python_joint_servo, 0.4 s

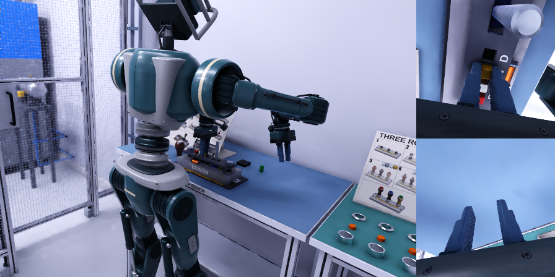R joints 78 42 -94 90 -107 94 -24, 477 -271 100, -8 -30 -95, 96 -27 1, 30. L joints 93 14 -118 120 -100 64 18, 284 22 85, -3 -2 -100, -100 -1 3, 13. Torso joints 490. Base. Camera -655 -759 540, 74 60 -30, 65 -76 8
right.servo_j([1.364, 0.728, -1.646, 1.577, -1.863, 1.643, -0.411])
right.gripper.move(0.030)
left.servo_j([1.626, 0.249, -2.059, 2.103, -1.754, 1.113, 0.320])
left.gripper.move(0.013)
torso.move(0.490)
base.move(0.000, 0.000, 0.000)

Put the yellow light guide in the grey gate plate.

right.servo_j([1.365, 0.730, -1.645, 1.578, -1.863, 1.642, -0.412])
left.servo_j([1.618, 0.236, -2.056, 2.098, -1.755, 1.111, 0.330])
left.gripper.move(0.000)
